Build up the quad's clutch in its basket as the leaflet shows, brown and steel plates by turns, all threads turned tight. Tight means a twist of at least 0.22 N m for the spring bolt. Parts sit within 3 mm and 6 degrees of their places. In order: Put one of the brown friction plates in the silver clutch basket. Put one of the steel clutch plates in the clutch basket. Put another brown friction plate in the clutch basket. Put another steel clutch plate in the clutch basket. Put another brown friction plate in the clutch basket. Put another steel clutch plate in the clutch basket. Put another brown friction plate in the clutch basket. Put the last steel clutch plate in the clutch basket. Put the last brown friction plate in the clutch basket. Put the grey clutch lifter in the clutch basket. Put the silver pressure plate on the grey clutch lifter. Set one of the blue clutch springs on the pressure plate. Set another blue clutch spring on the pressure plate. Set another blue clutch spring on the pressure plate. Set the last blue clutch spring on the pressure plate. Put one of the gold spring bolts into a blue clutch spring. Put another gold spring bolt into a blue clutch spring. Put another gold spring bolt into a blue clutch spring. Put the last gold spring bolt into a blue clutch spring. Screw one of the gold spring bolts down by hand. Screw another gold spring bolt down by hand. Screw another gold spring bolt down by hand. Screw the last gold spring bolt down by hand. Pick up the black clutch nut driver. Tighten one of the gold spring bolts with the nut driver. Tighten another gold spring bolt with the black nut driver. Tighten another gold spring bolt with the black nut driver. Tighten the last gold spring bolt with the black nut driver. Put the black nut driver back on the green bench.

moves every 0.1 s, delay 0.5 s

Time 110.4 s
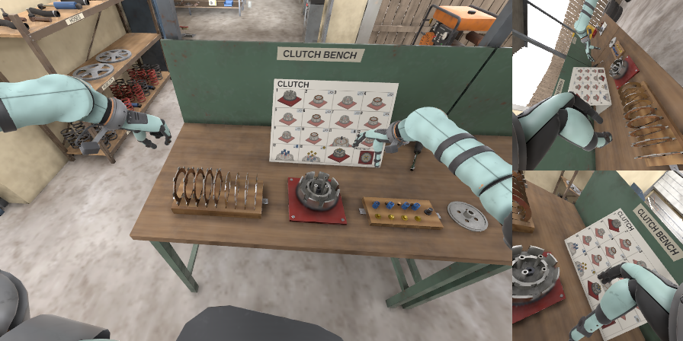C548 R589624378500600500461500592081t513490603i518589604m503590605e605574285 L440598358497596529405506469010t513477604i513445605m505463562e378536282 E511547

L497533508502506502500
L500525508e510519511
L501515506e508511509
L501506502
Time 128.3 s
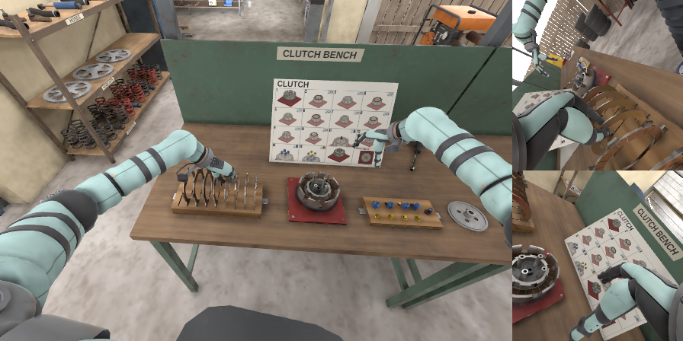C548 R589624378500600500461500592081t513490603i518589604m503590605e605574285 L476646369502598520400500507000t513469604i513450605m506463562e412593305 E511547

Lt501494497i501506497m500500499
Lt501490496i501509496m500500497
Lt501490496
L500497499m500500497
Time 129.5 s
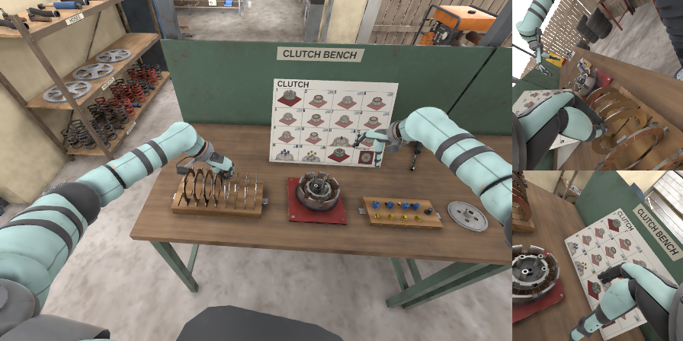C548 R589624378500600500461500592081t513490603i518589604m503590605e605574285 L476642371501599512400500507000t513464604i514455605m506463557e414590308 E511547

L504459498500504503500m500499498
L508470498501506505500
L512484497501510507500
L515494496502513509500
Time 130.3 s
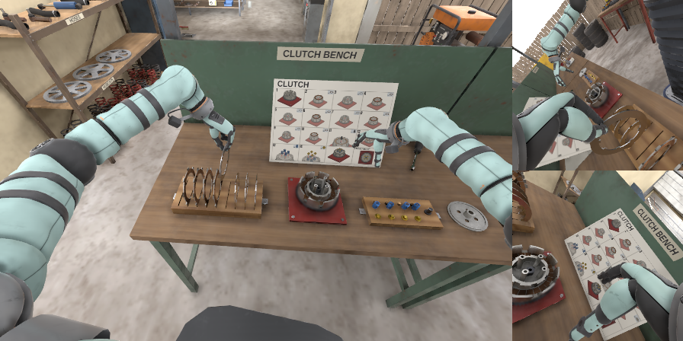C548 R589624378500600500461500592081t513490603i518589604m503590605e605574285 L478610372494600502401494515000t513464604i514455605m506462553e417572317 E511547

L525503493508523513500
L526504492510524513500
L525505492512524513500
L524506492513524512500
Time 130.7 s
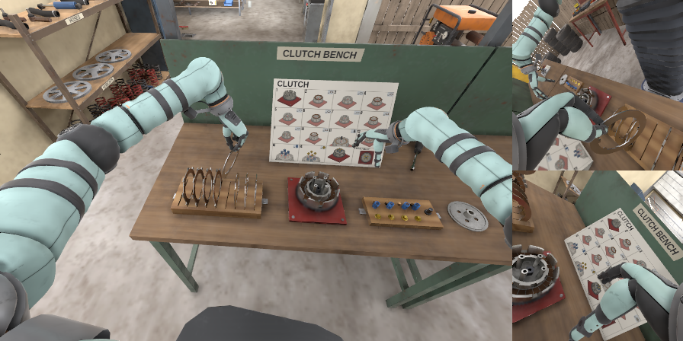C548 R588624378500600500461500592081t513490603i518589604m503590605e605574284 L486610371480597509410478538000t513464604i514455605m506462552e427568322 E511547

L524507492513524510500
L524507492514524508500
L523509492515524507500
L522510492516524506500
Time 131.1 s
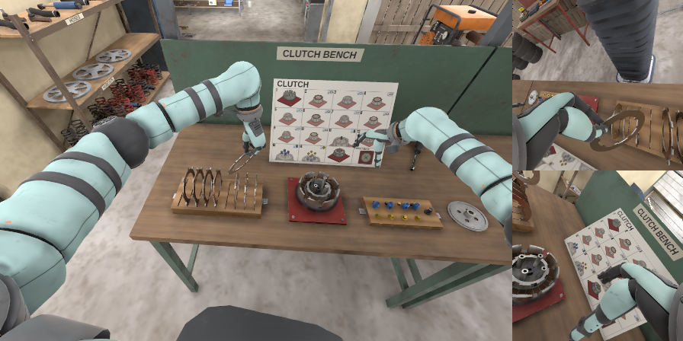C548 R588624378500600500461500592081t513490603i518589604m503590605e605574284 L496613369468589532435455561000t513464604i514454605m506462552e441566324 E511547

L522511492516524504500
L522512493516524503500
L522513493517524501500
L521514494517524499500
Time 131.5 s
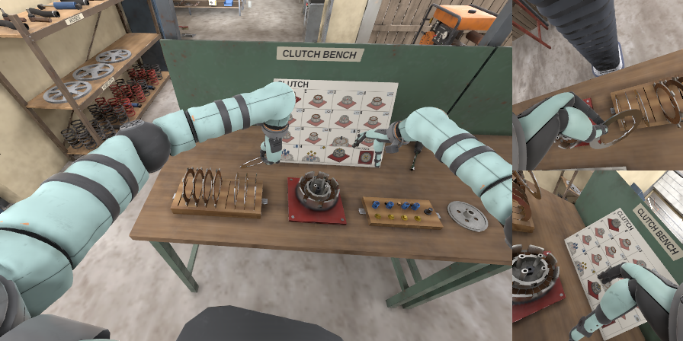C548 R588624378500600500461500592081t513490603i518589604m503590605e604574284 L508616367473575561468433568000t513464604i514454605m506462552e450568324 E511547

L520515494517524498500
L520516494517524496500
L520517495516524495500
L519517496515524494500
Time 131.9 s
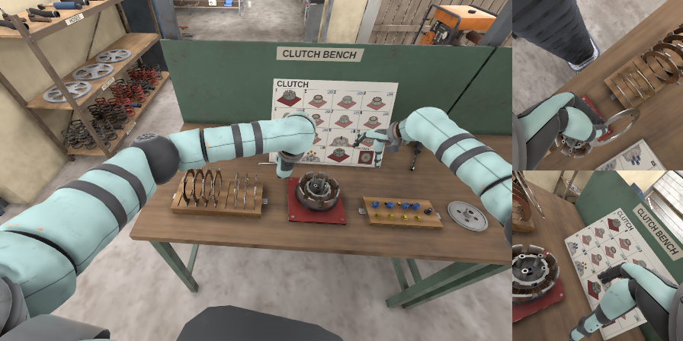C548 R588624378500600500461500592081t513490603i518589604m503590605e604574285 L519621365496555583497417555000t513464604i514454605m506462552e454574322 E511547

L518516497514522493500
L516515498512519492500
L513514498510517492500
L511513498508516493500
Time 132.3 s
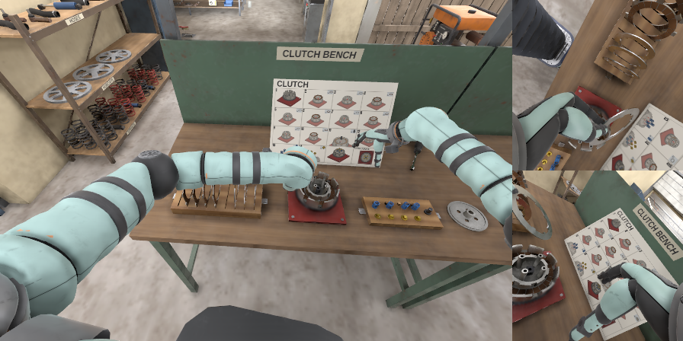C548 R588624378500600500461500592081t513490603i518589604m503590605e604574285 L530628364530532590509405531000t513464604i514454605m506462552e452581319 E511547

L510513498507514494500
L508514499506511494500
L504516500504507496500
L501515500502504498500
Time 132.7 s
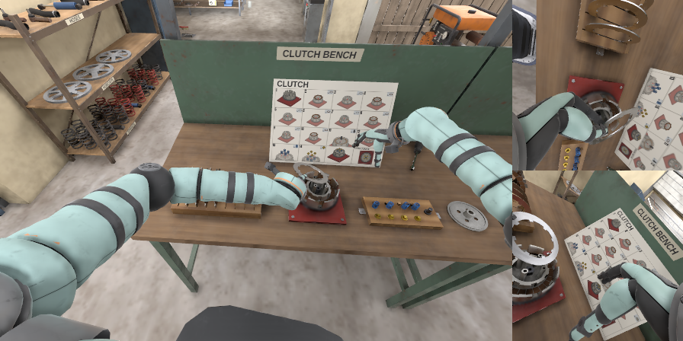C548 R588624378500600500461500592081t513490603i518589604m503590605e604574285 L540635362559510580506401508000t513464604i514454605m506462552e449587317 E511547

L499510500
L499505499
hold
L498499500
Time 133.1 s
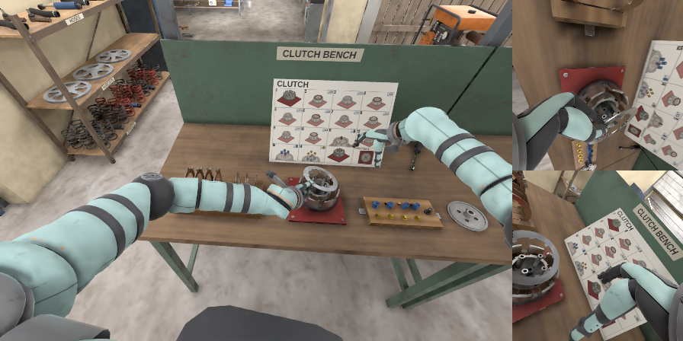C548 R588624378500600500461500592081t513490603i518589604m503590605e604574285 L545641361574497567498400498000t513465604i514454605m506462552e448592314 E511547

hold
hold
L499498499
hold
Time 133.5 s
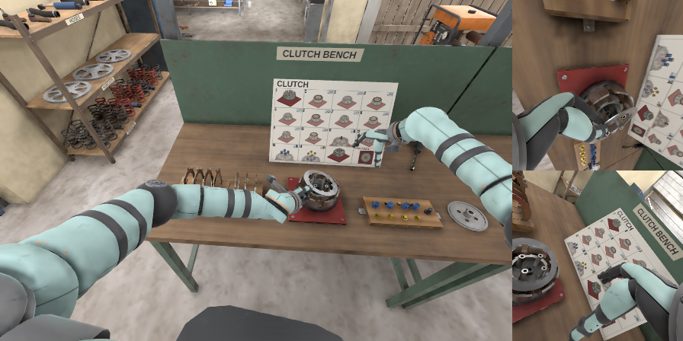C548 R588624378500600500461500592081t513490603i518589604m503590605e604574285 L546646361576495565497400497000t513465604i514454605m506462552e449595312 E511547

hold
hold
hold
L498498499
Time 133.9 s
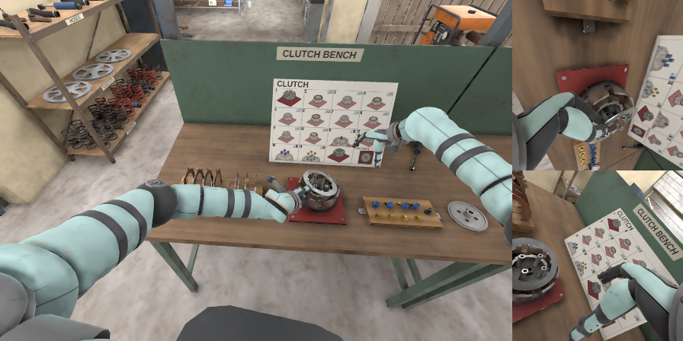C548 R588624378500600500461500592081t513490603i518589604m503590605e604574285 L546646361576496565497400497000t513465604i514454605m506462552e449595312 E511547

hold
hold
hold
hold
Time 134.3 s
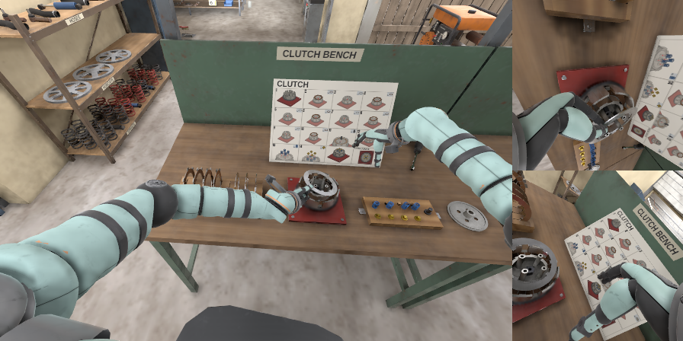C548 R588624378500600500461500592081t513490603i518589604m503590605e604574285 L546646361576496565497400497000t513465604i514454605m506462552e449595312 E511547

hold
hold
L500502500501500496500
L499506500502500493500
L498508499503500493500t502491497
